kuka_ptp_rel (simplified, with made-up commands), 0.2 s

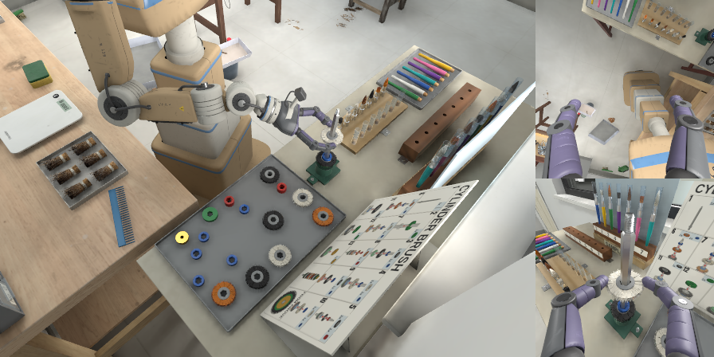R joints 11 25 -16 100 -15 -33 122, 560 -246 157, 88 24 -40, 27 -96 0, 48, tips 0 -32 146, 0 33 147. L joints 148 -1 -146 66 -78 73 -137, 421 214 479, 0 0 -100, 0 -100 0, 126, tips 0 75 146, 0 -74 147. Torso joints 575. Base. Camera 622 -822 804, -20 51 -83, 93 37 1

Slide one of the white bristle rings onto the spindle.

R: PTP_REL {A1 -0.84, A2 -1.72, A3 -1.38, A4 -6.79, A5 3.42, A6 6.45, A7 -3.88}
R: GRIP(33.7)
L: PTP_REL {A1 -0.04, A2 0.06, A3 0.10, A4 0.04, A5 -0.02, A6 -0.10, A7 0.04}
